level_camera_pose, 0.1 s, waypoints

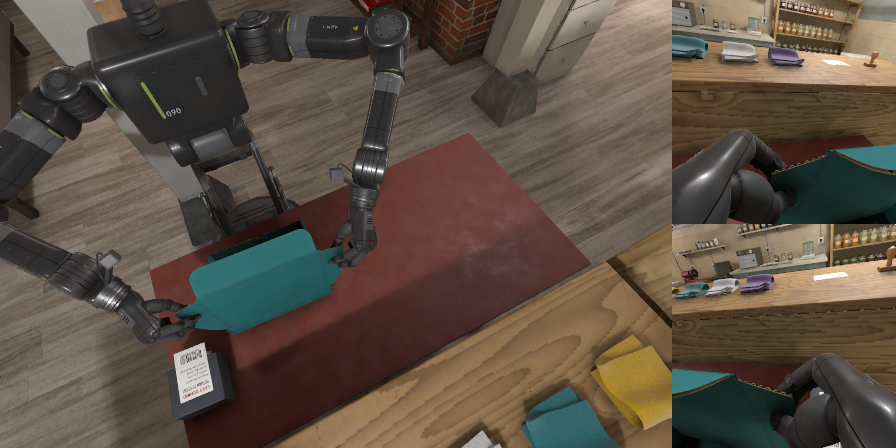R -340 714 172, 67 71 24, 33 0 -94, 0, tips 16 39 123, 26 49 124, 7 51 124, -10 41 57, -22 41 51. L -37 714 302, -63 71 -32, -46 0 89, 0, tips 15 -39 124, 23 -50 125, 6 -51 125, -10 -42 56, -22 -41 51. Base. Camera 932, -4 88 48, 100 5 0
R415678293567571524533500406000t500500500i500500500m500500500r500500500l500500500 L491679325437571468454500589000t500500500i500500500m500500500r500500500l500500500 B500500500

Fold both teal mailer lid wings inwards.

R414679295570571510514501401000t503531484i493487493m498486492 L489679327445571457438499578000t505467483i495517492m499516491 B500499501
